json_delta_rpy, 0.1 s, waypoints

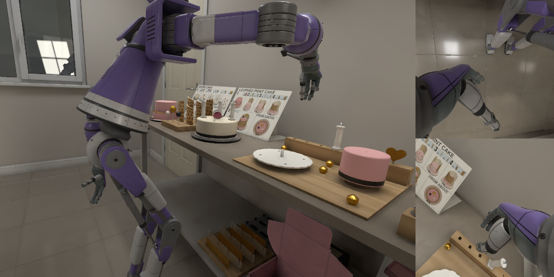R 546 -359 1050, -1 1 -100, 98 19 -1, 38, tips 15 20 125, 24 73 125, 6 73 125, -10 40 66. L -191 225 534, -69 -61 -40, -40 -14 90, 96, tips 15 12 123, 21 -106 124, 4 -106 125, -13 -107 122. Base. Camera -303 -889 1079, 56 79 -24, 82 -57 6

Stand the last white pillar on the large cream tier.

{"right": {"position": {"x": 15.5, "y": -68.0, "z": -2.0}, "rotation": {"roll": -0.5, "pitch": 0.0, "yaw": -9.5}, "thumb": {"thumb_x": 0.1, "thumb_y": -0.3, "thumb_z": -0.8}, "index": {"index_x": 0.0, "index_y": -0.7, "index_z": 0.0}, "ring": {"ring_x": 0.0, "ring_y": 0.3, "ring_z": -0.3}}, "left": {"position": {"x": -0.1, "y": 0.4, "z": -0.6}, "rotation": {"roll": 0.0, "pitch": -0.4, "yaw": -0.1}}, "base": {"forward": -0.5, "left": 0.0, "turn_left": 0.0}}
